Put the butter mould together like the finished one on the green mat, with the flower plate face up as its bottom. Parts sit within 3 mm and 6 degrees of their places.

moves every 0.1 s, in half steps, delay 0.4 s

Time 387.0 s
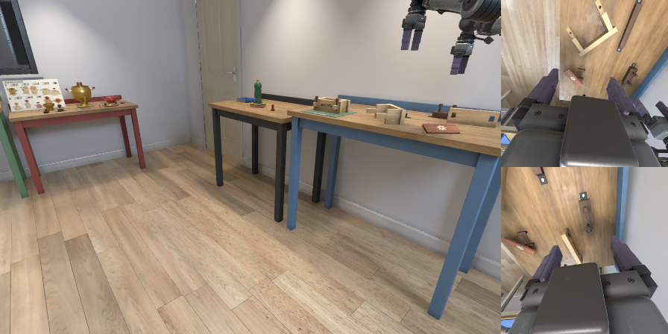C521 R749515587500600500577500563094e787469505 L674489566500600500577500563094e676459480

hold
B502503502
B506510506
B512519511
B519528516
B524537520
B528544524
B531549527
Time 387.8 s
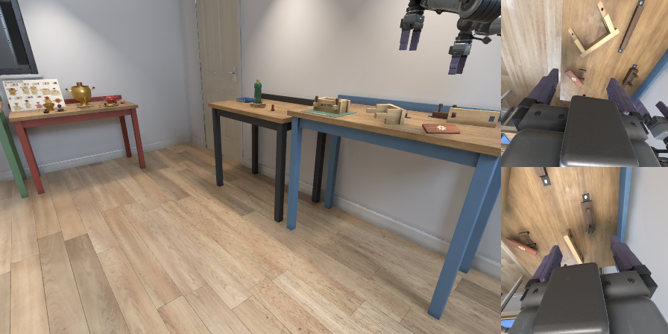C521 R742515586500600500576500565094e782469506 L668489564500600500576500565094e671459479

B533552530
B534554531
B534554531
B533552529
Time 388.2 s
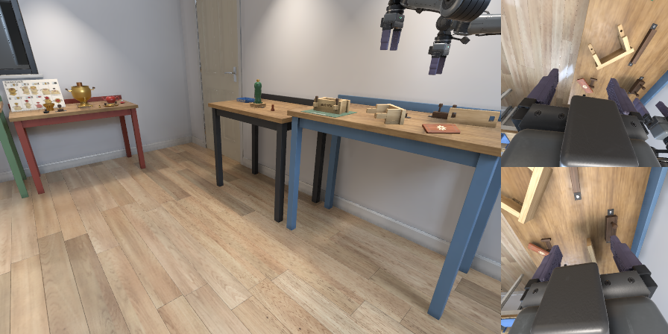C521 R711515583500600500571500570094e757469506 L639489556500600500571500570094e649459471

B531548527
B527543524
B523536521
B518529517
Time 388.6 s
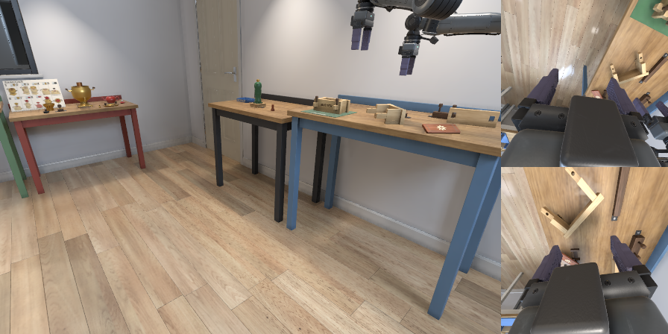C521 R677515577500600500565500576094e733469504 L607489544500600500565500576094e628459461

B513520511
B507510506
hold
hold
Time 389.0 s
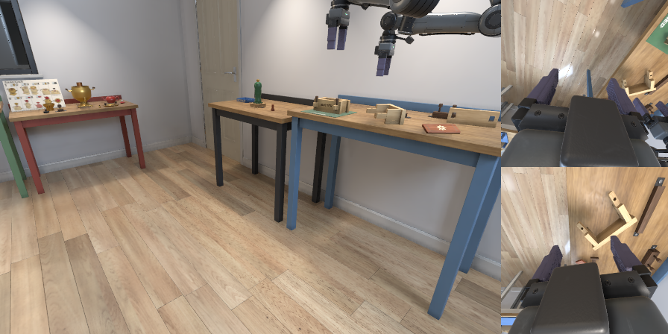C521 R646515569500600500559500581094e704469500 L579489530500600500559500581094e603459448

hold
hold
hold
hold
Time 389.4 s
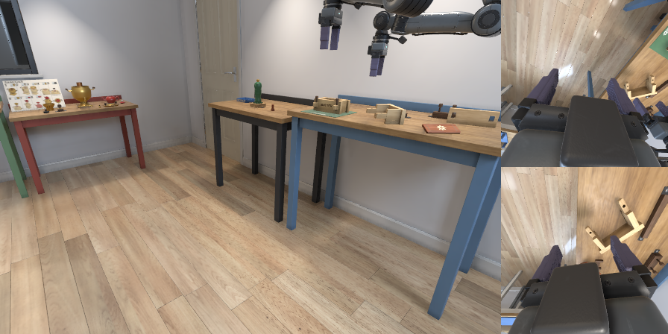C521 R642515568500600500558500581094e700469499 L575489528500600500558500581094e600459446

R510504492501498499472
R522510482503494497500
R542518465507490495500
R559524451511484494500
R575530436512480492500
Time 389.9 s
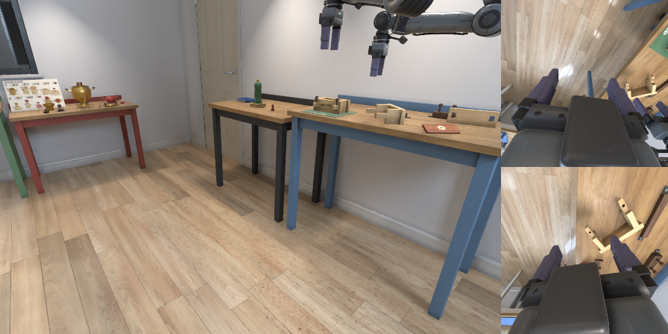C521 R642515568500600500558500581094e702468498 L575489528500600500558500581094e600459446

R580534432514480494500
R575532438513480495500
R565526446511482497500
R554524449511484497500
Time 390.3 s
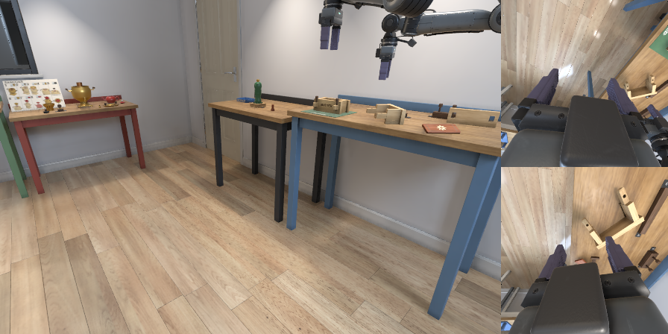C521 R651519560504600505552494585070e714465495 L575489528500600500558500581094e600459446

R550522454508486497500
R545520460507488498500e534446623
R541522458507488498500e503460622
R543522461508488497500e479474619
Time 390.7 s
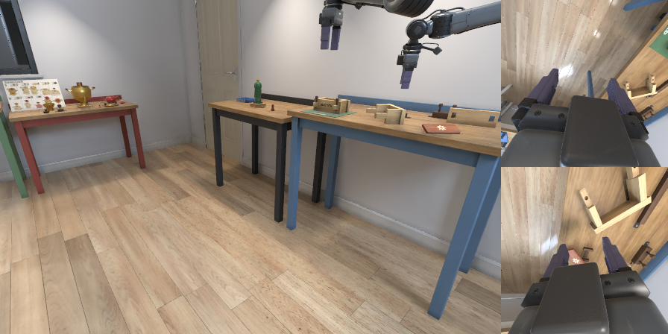C521 R668526545506598517536481591066e750447511 L575489528500600500558500581094e600459446

R544522464508488497500e463492591
R545526462508490497500e463512550
R546530461508490497500e475524504
R550538457508486497500e489530471
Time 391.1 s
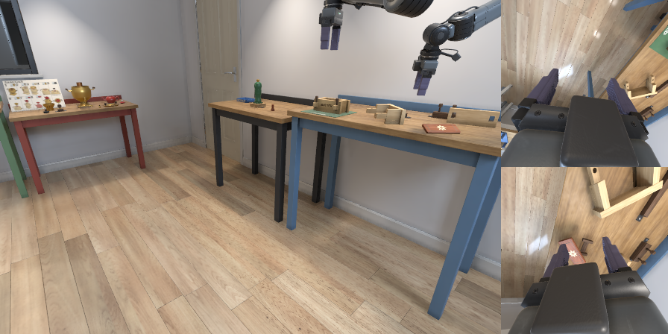C521 R677531536506597523528476593066e754438533 L575489528500600500558500581094e600459446

R550548454510486498500
R545556460510488498500
R533560470507492498500
R519556482503496500500
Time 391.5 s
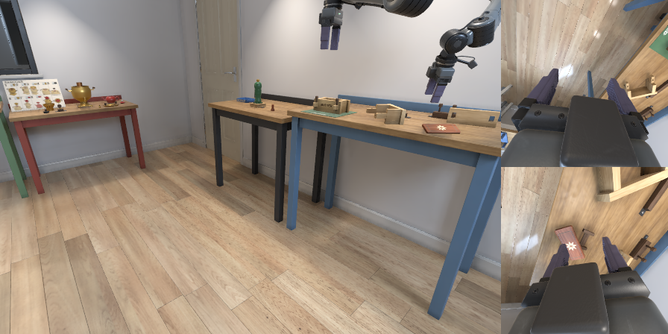C521 R687536529506595531519469593066e747440545 L575489528500600500558500581094e600459446

R511548491500498500500
R504534498
R500520497
R499508499500500500500
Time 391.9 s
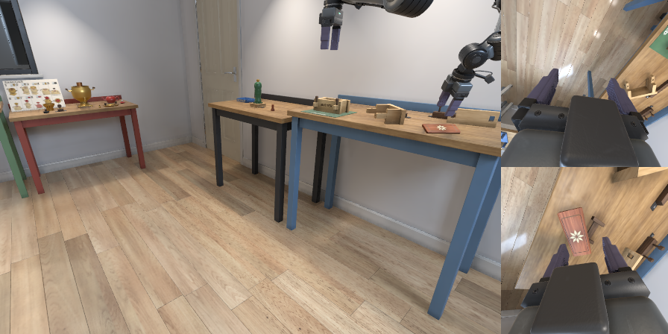C521 R697548520504593537510462592066e746446536 L575489528500600500558500581094e600459446

hold
hold
R500512503503498500500
R502524507
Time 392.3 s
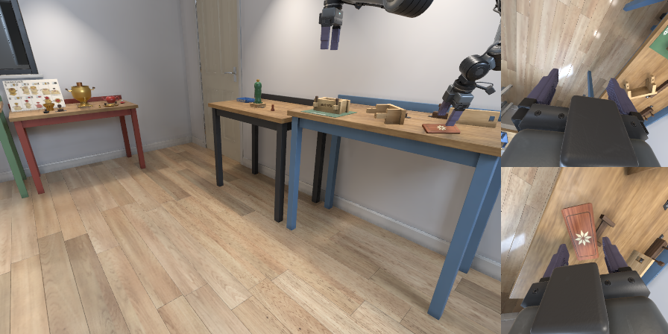C521 R698556519504593538509462592066e745448532 L575489528500600500558500581094e600459446

R500532508
R501534514
R501528511
R500518508
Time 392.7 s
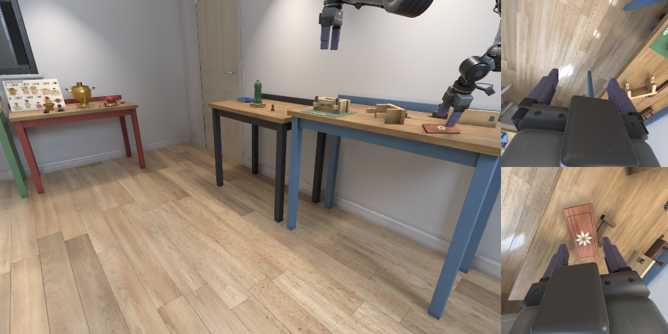C521 R698558519503592539508461592066e744449531 L575489528500600500558500581094e600459446

R500508503
R500504503500500500460
R500504503501500501460
R500504503503500500460
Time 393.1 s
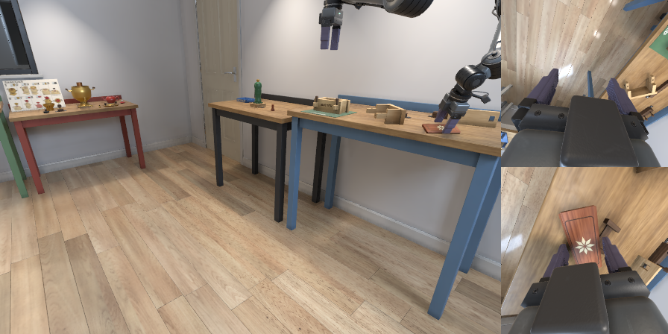C521 R698565521504592539509461592066e743450530 L575489528500600500558500581094e600459446

hold
hold
R500502500500500500460
R500502500500500500490
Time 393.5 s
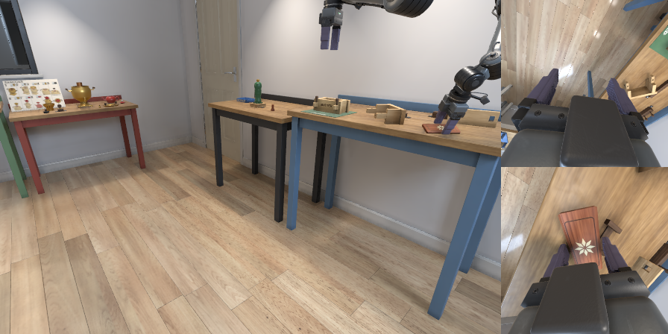C521 R698565522503592539509461592066e743450531 L575489528500600500558500581094e600459446

R500502500500500500490
R500502500500500500490
hold
hold
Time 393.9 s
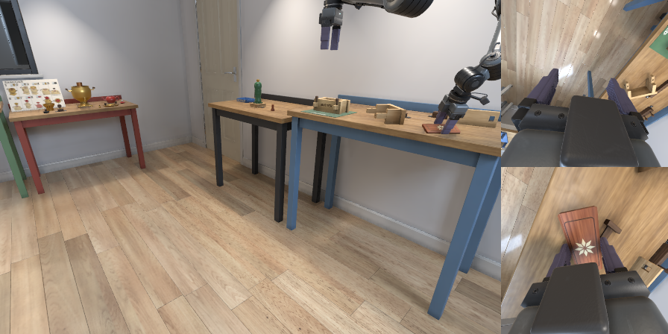C521 R698565522504592539509460591058e742450530 L575489528500600500558500581094e600459446

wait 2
R500486500
R499466501500498500500
R493440507499494501500
R485422513497488500500e514466550
R469418531494478500500e508458569
R450428546493468499500
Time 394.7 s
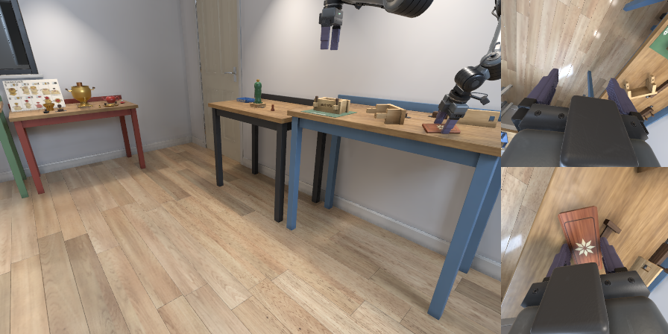C521 R698564522504592539509460591058e743450531 L575489528500600500558500581094e600459446

R439448558490458499500
R432468563487452499500
R431482564487452496500
R434494561488452495500
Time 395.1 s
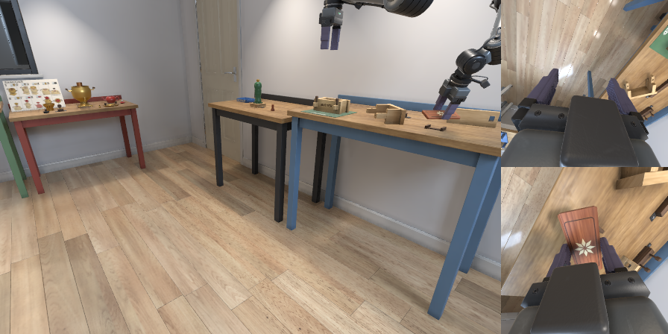C521 R693547527498593536496464593058e746440546 L575489528500600500558500581094e600459446

R435500560488452495500
R431502567487448494500
R426502576487444491500
R422500583488440486500
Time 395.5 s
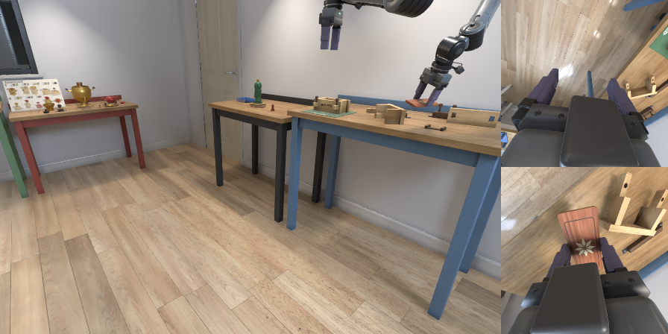C521 R680541539490596528467471590058e745431558 L575489528500600500558500581094e600459446

R419500583489438485500
R420504582491440486500
R427510577492442485500
R437518567497450486500
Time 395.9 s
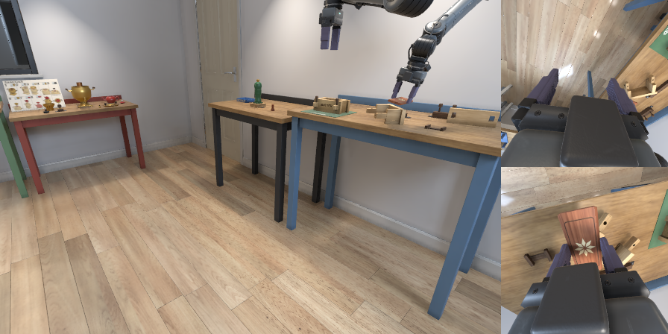C521 R665541554486598514433480571058e738429566 L575489528500600500558500581094e600459446

R447526555498458490500
R464536540498470493500
R476542527500482494500
R488538513501490496500
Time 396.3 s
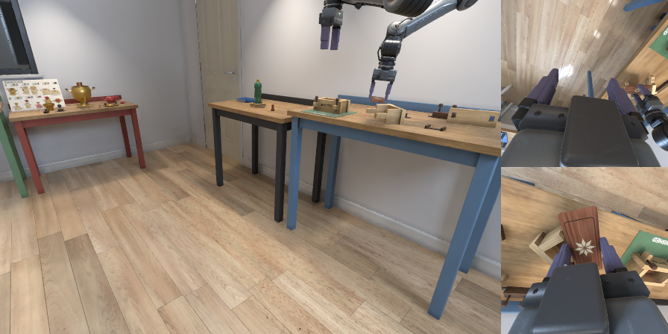C521 R648542572493600502406493534058e719437571 L575489528500600500558500581094e600459446

R496528504501496499500
R501516501
R500506500
hold
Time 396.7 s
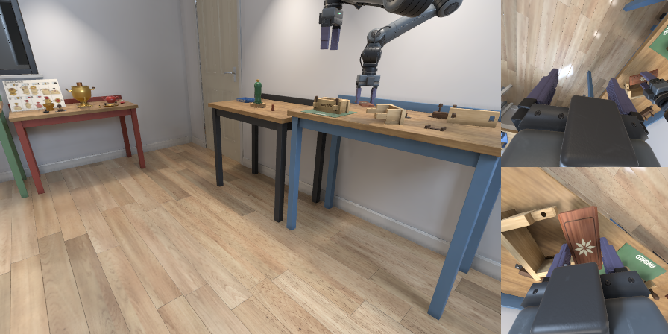C521 R639549582500600500401500511058e703442571 L575489528500600500558500581094e600459446

hold
R501502501
R501516501
R501530499
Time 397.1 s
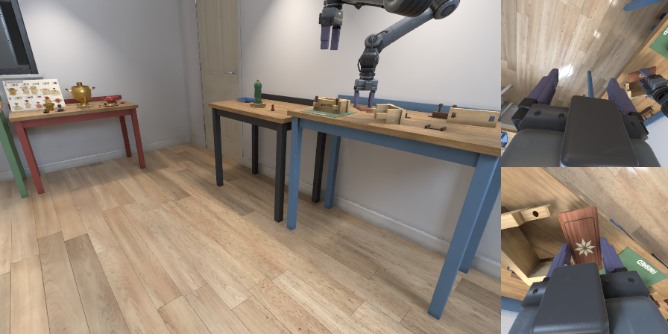C521 R638553582500600500400500509058e701444570 L575489528500600500558500581094e600459446

R504544498
R513552498
R527540497
R541522497
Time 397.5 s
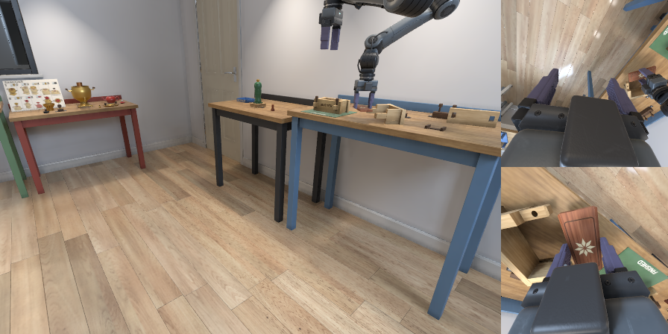C521 R639555582500600500400500509058e700444570 L575489528500600500558500581094e600459446

R547508499
R545502498
R539500495
R535500497
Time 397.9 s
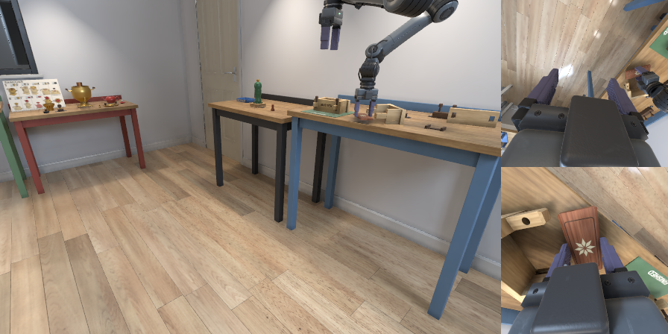C521 R641565582500600500400500509058e698447567 L575489528500600500558500581094e600459446

R534500498
R532500497
R535500497500500500500
R532500497
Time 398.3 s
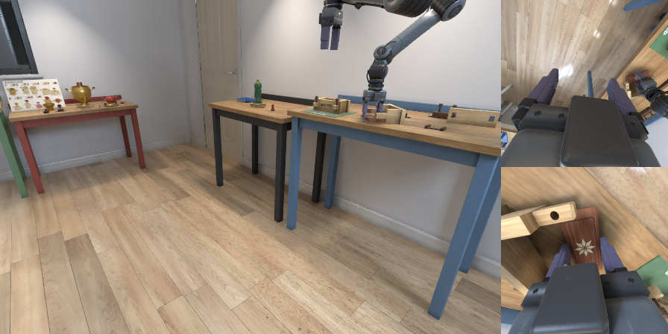C521 R651566581500600500400500509058e706446567 L575489528500600500558500581094e600459446

R528500499
R518500498
R511500499
hold
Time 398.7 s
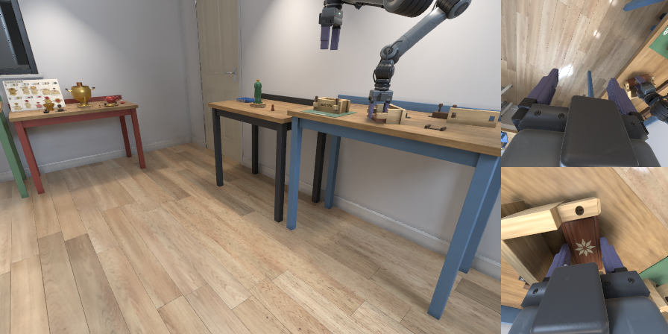C521 R659566580500600500400500509058e712444568 L575489528500600500558500581094e600459446

hold
hold
R499500499500500500510
R499500499500500500508
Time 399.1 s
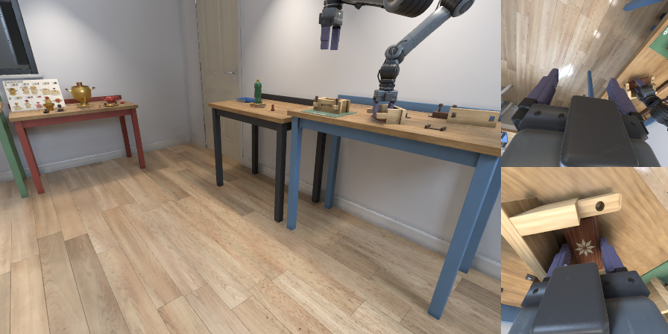C521 R663566580500600500400500509058e715442568 L575489528500600500558500581094e600459446

hold
R500500500
hold
hold
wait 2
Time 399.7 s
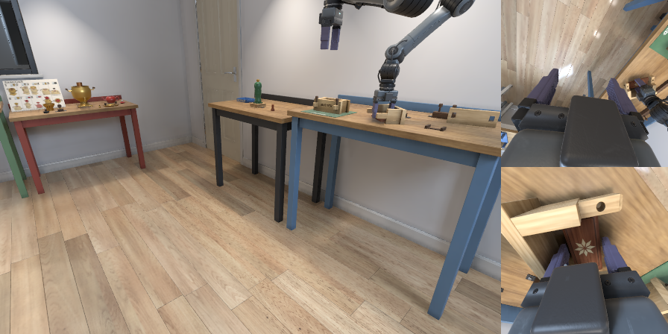C521 R663566580500600500400500509067e715442568 L575489528500600500558500581094e600459446

R500484500
R500464500
R500440503
R501418501
R508410500500506500500
R518418495500512500500
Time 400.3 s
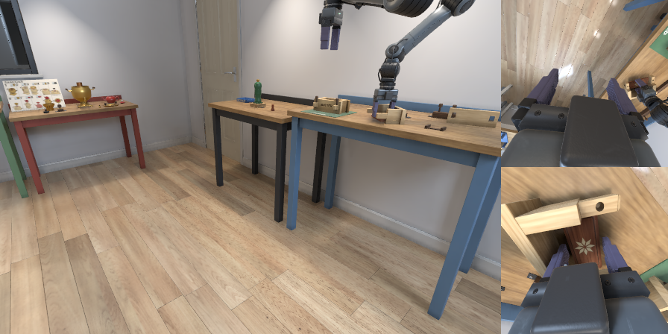C521 R663563580500600500400500509066e716441569 L575489528500600500558500581094e600459446

R539442487499526499500
R563470481497542500478
R587490473499560501500
R602498471500570500500
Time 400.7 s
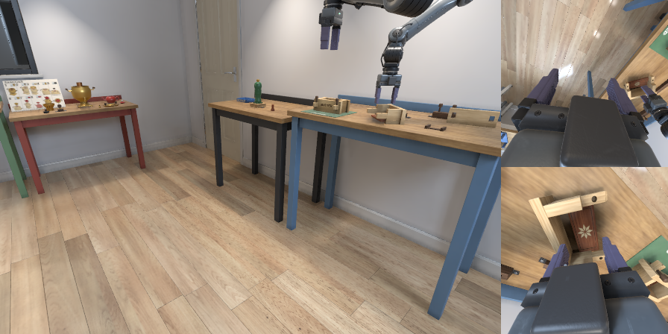C521 R665544580500600501401500513066e725428575 L575489528500600500558500581094e600459446

R609500469500574500500
R609500469500576500500
R610500468500576500500
R609500469500576500500
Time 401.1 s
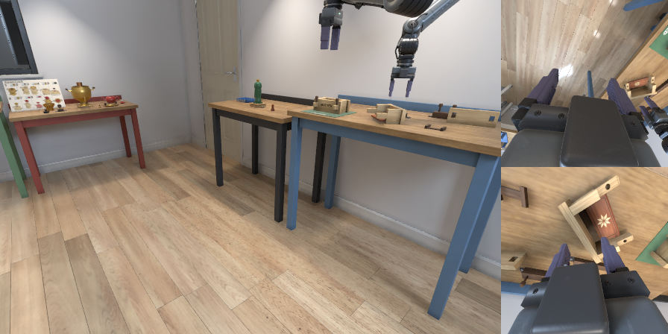C521 R680540575500600500412500547053e734420575 L575489528500600500558500581094e600459446

R610500468499578501500
R610500468499576501500
R609500469500576500500
R606500469500574500500
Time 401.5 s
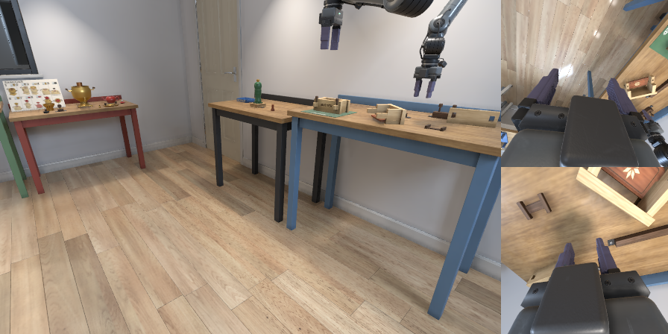C521 R704540568500600500452500588044e741405576 L575489528500600500558500581094e600459446

R599500471500568500500
R591500474500564500500
R577502478500554500500
R566504481500546500500
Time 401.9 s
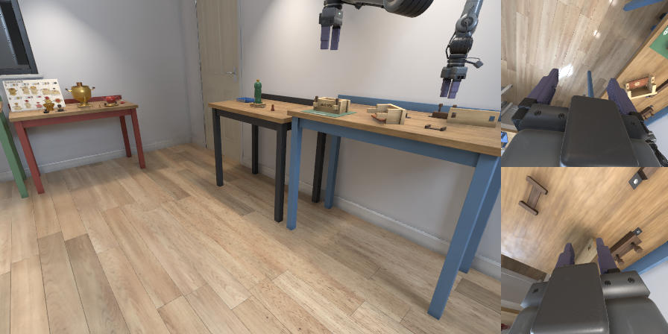C521 R729539561500600500510500600044e743397577 L575489528500600500558500581094e600459446

R549512485500536500500
R535520488500524500500
R520522493500512500500
R507518498
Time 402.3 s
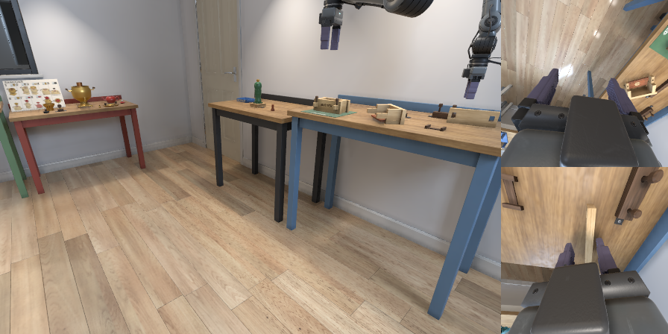C521 R748540555500600500552500585044e745396575 L575489528500600500558500581094e600459446

R499510501
hold
hold
R500512500
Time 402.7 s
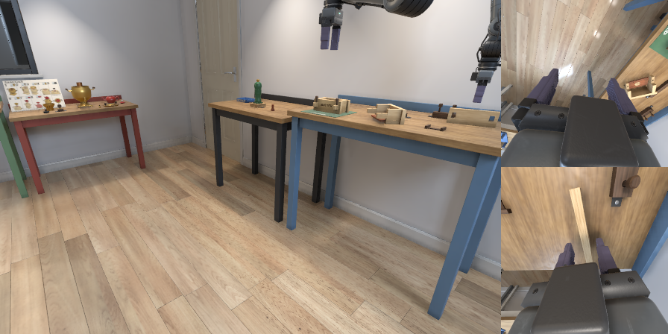C521 R754544553500600500565500576044e748400572 L575489528500600500558500581094e600459446

R500524500
R499534499
R499538501
R500538500
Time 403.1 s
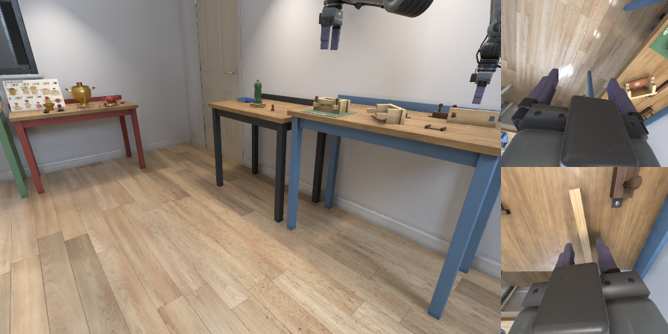C521 R754545553500600500565500576044e749401571 L575489528500600500558500581094e600459446

R499534499
R499526499
R500516500
R501508501
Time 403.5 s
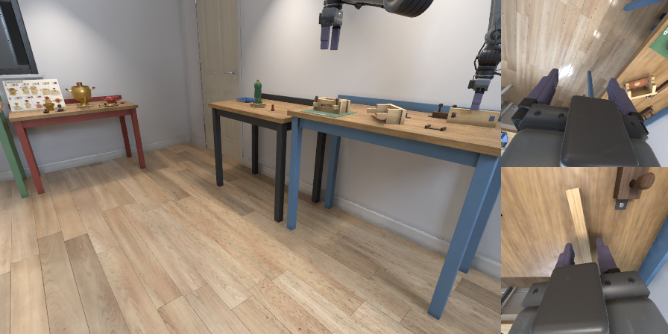C521 R754552553500600500565500576044e750407567 L575489528500600500558500581094e600459446

hold
R500500500
R500498500501502499460
R500500500501502499460
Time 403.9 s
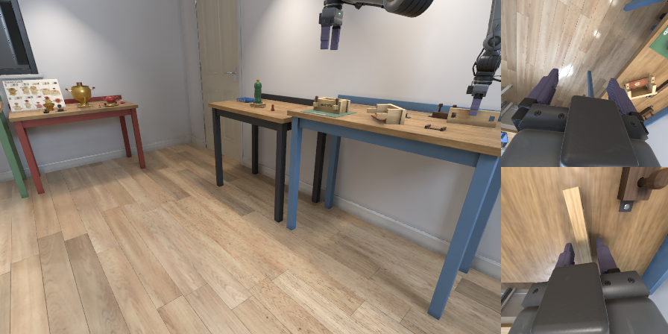C521 R754557553500600500565500576044e751412564 L575489528500600500558500581094e600459446

R500500500500500500460
hold
hold
hold
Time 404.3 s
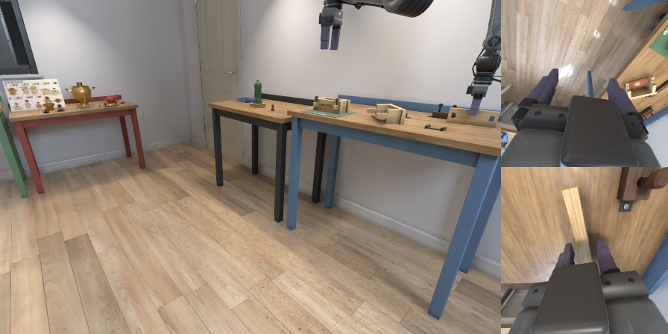C521 R754557553500600501566499575044e751413564 L575489528500600500558500581094e600459446

hold
R500500500500500500461
hold
hold
hold
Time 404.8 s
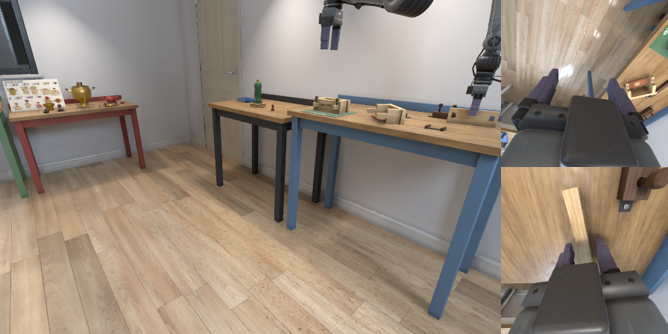C521 R754558553500600500566500576039e751413564 L575489528500600500558500581094e600459446

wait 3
R500486500
R499466501500498500500
R492442503500494500500
R480422507500490500500
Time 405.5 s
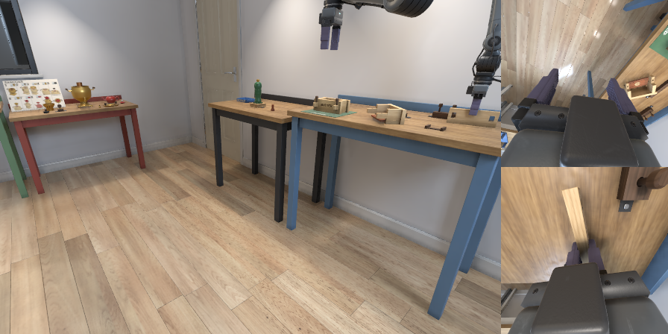C521 R754558553500600500566500576018e751413564 L575489528500600500558500581094e600459446

R461418510500478500500
R440428516500464500500
R416448521499452501500
R398466526497442500500
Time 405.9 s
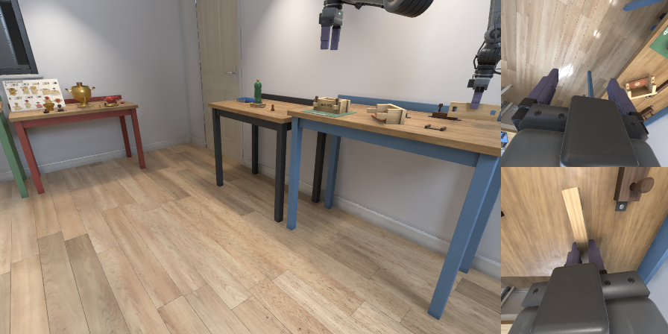C521 R753548553500600500563499578018e750406568 L575489528500600500558500581094e600459446

R387482529499436499500
R383494531500432500500
R381500530500432500500
R381500530500432500500
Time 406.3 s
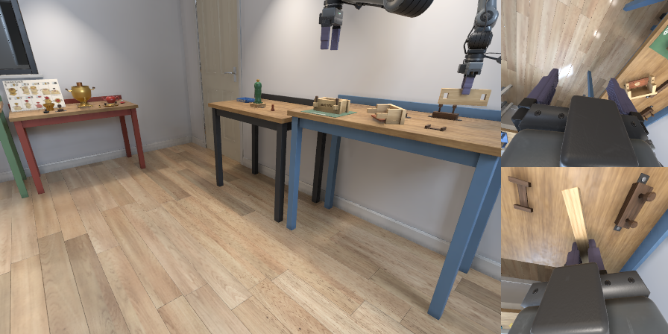C521 R737534558500600500537500593018e742392578 L575489528500600500558500581094e600459446

R381500533500432500500
R381500533499430501500
R381500530499430501500
R381500530500432500500
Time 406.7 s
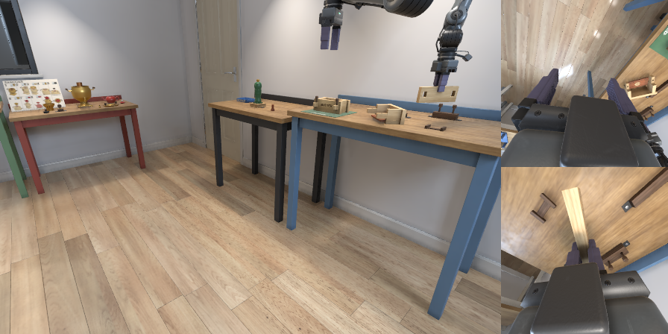C521 R711533564501600500485500599018e740393579 L575489528500600500558500581094e600459446

R381500530500432500500e452588494
R385500531500432500500
R394504528501438501500
R403508523501444501500
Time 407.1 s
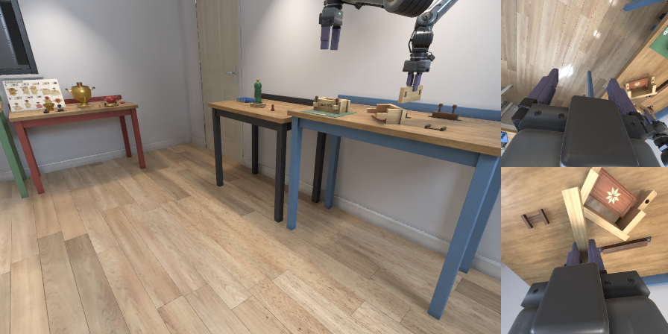C521 R685533571500600499437500577018e740408576 L575489528500600500558500581094e600459446

R419514521500452500500
R432520519500462500500
R454528512500472500500
R471534508501482499500
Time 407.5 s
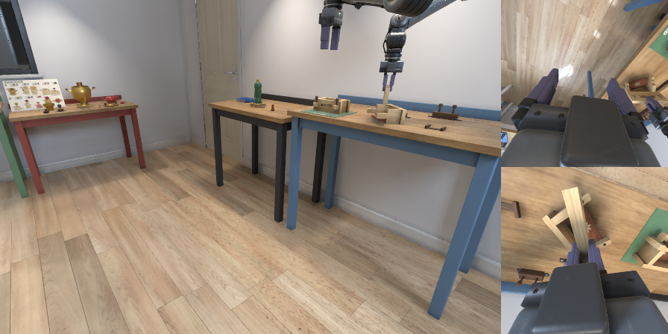C521 R658534578500600500406500533018e723429575 L575489528500600500558500581094e600459446

R485528505501492501500
R496520502501498501500
R503510500
R501502499500500500500
